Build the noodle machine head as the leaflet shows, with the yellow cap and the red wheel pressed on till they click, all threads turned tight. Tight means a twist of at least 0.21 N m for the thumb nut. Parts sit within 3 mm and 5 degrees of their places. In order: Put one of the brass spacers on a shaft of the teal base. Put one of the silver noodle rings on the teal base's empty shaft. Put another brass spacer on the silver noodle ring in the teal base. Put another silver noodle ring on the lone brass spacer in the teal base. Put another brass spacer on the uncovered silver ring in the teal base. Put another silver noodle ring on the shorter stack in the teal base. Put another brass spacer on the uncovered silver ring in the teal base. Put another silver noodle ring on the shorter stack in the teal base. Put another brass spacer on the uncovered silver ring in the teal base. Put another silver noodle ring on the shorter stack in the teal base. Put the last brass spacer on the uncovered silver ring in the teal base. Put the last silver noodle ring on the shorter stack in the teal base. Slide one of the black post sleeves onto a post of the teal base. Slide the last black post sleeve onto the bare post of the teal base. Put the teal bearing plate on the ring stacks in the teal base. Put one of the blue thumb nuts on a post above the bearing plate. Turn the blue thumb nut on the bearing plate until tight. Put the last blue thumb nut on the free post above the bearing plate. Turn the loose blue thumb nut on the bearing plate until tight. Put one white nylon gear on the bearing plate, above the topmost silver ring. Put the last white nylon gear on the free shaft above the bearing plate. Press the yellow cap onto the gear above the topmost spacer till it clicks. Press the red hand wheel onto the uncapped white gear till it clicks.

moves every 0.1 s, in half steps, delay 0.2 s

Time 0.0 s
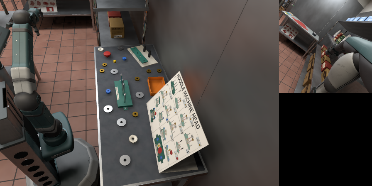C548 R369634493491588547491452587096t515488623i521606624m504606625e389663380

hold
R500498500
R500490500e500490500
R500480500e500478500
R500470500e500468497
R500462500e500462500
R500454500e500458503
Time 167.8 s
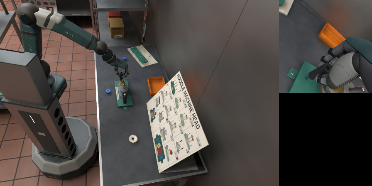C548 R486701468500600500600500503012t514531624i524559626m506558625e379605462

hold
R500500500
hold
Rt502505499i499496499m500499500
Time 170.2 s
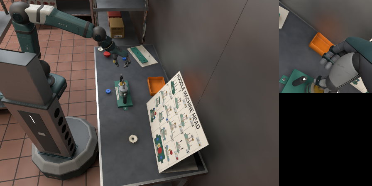C548 R486678468500600500600500503026t515526624i524568625m506567625e371604461

B500500509
R500500500 B500500525
R500500500 B500500542
R498500501 B500500555
B500500563
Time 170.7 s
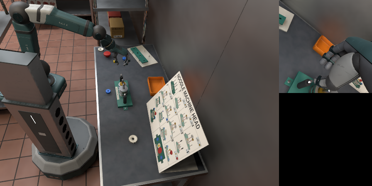C548 R485678475500600500600500508026t515526624i524568625m506567625e371604462

B500500566
B500500563
B500500555
B500500543
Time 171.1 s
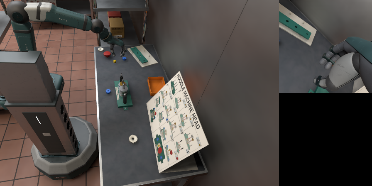C548 R477678497500600500596500527026t515526624i524568625m506567625e368604463

B500500528
hold
R502500499 B503500501
B505500499
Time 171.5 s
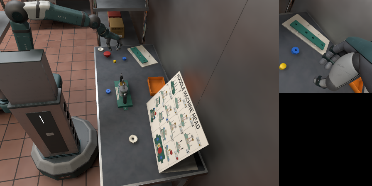C548 R470678510500600500593500538026t515526624i524568625m506567625e365604464

R500500503
hold
hold
R517506514500498500500t500489500i500511500m500512500
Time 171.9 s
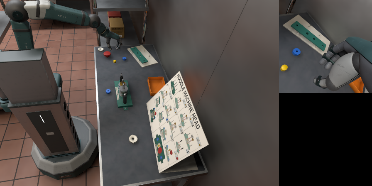C548 R470678511500600500593500537026t515526624i524568625m506567625e365604465

R537514531t500480500i500519500m500520500
R556520544500496500500i500517500m500518500
R565524554500494500500
R569526559
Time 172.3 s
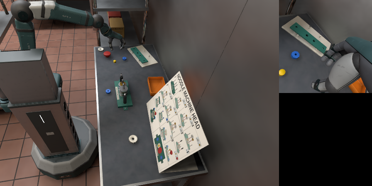C548 R476680515500600500592500539054t515513625i524582625m506582625e370605467

R572526562502496499500
R571526561502496499500
R571526561502496499500
R574526561500496497500
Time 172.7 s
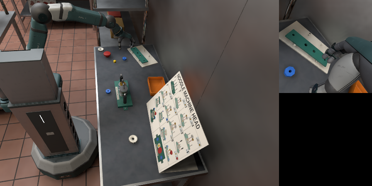C548 R491685528499600500591501542066t515506624i524587625m506587625e387610475

R572526559500496497500
R568528557500496497500
R561530553502496499500
R543534537
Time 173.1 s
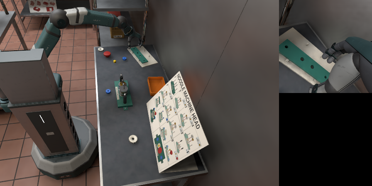C548 R507691541499600500589501545066t515506624i524587625m506587625e404620485

R523536520
R508522506
R501506502
R500500500
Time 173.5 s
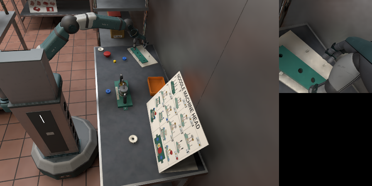C548 R515699548499600500589501546066t515506624i524587625m506587625e414631491

hold
R500504500
R498520504
R498536507500498500500
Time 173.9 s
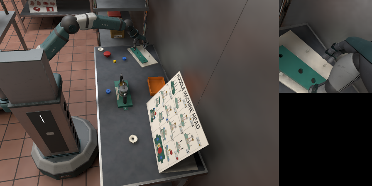C548 R515699548500600500589500546066t515506624i524587625m506587625e414631491

R500546506
R501548502
R500548500
R500544500
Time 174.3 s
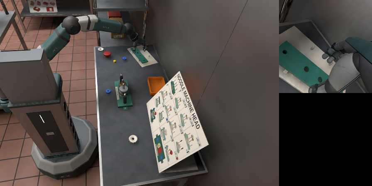C548 R515707549500600500588500547066t515506624i524587625m506587625e415632492

R500524500
hold
hold
Rt500507500i500493500m500494500
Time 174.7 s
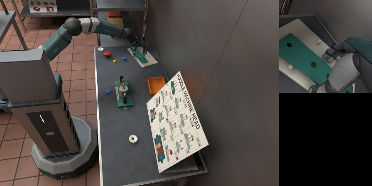C548 R515714549500600500588500547066t515506624i524587625m506587625e417635493

Rt500513500i500487500m500488500
Rt500513500i500488500m500488500
Rt500501500i500499500m500499500
Rt500507499i499498499m500499499
Rt501516497i499494499m500495498
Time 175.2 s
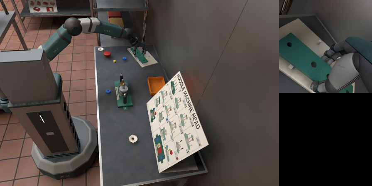C548 R515714549500600500588500547049t515514624i524578625m506578625e417635493

Rt501520497i499491499m500492498
R500500500
Rt501520496i499487498m499489498
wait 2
R499474498
R496448495
R489432481500502500500
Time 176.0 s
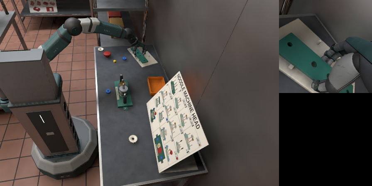C548 R515714549500600500588500547047t515516624i524578625m506578625e417635493

R477434461500504500500
R465448441500506500500
R455462423500508500500
R450468414500510500500
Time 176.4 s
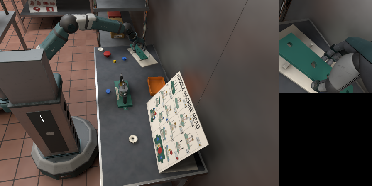C548 R513702545500600500589500545047t515516624i524577625m506578625e412628489

R448470410498510501500
R448470410498512501500
R450472411498512501500
R448472410498512501500
